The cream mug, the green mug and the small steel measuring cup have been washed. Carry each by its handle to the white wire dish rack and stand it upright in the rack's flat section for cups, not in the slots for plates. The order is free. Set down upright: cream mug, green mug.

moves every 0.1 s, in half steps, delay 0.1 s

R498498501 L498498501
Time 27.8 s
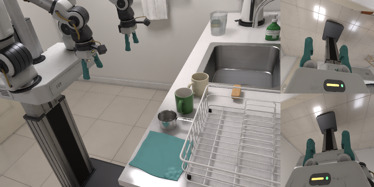C534 R439601442500600500458500409072e371510450 L473608508500600500458500409072e412510527

R498502501 L497502499
R498514501e500516500 L497514499e500516500
R497530499e498532501 L498530501e498532501
R497542499e500544500 L498542501e500544500
R498552501e504544498 L498552501e505544497
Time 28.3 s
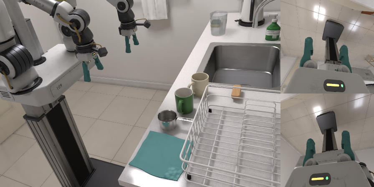C534 R439604442500600500458500409072e371513450 L472612508500600500458500409072e412514527

R498552501e505544497 L498552501e505544497
R498546501e502544499 L497546499e502544499
R497542499e500544500 L497542499e500544500
R497542499e498544501 L498540501e498544501
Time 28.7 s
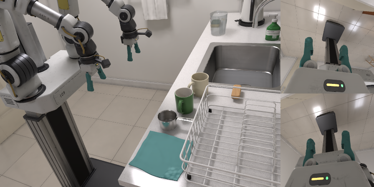C534 R439615442500600500458500409072e372522449 L473622508500600500458500409072e413523527

R498542501e498544501 L498540501e498544501
R498542501e500544500 L498542501e500544500
R498540501e498542501 L497542499e500542500
R498540501e498542501 L497540499e498542501
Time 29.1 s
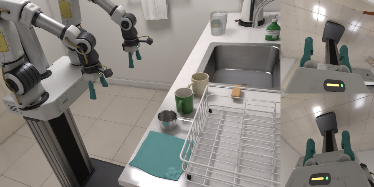C534 R439624442500600500458500409072e372532449 L473631508500600500458500409072e413532527

R497532499e495542503 L498532501e493542503
R497518499e493532503 L498518501e490532502
hold
hold
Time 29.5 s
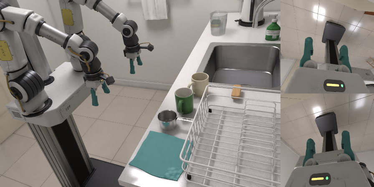C534 R439631442500600500458500409072e371540450 L472638508500600500458500409072e412540527

hold
hold
R498500501
R503500501499500498462
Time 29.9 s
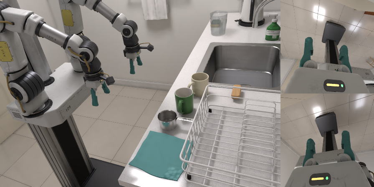C534 R439631442500600500458500409072e371540450 L472638508500600500458500409072e411540527

R525506497497500495500
R554514492496500491500
R580522491493500486500
R597526490490500478500
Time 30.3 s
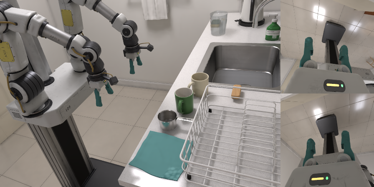C534 R445632441503600498458500409064e376541448 L472638508500600500458500409072e411540527

R604526486487500473500
R604522486488500470500
R605518488487500468500
R603512489485500469500
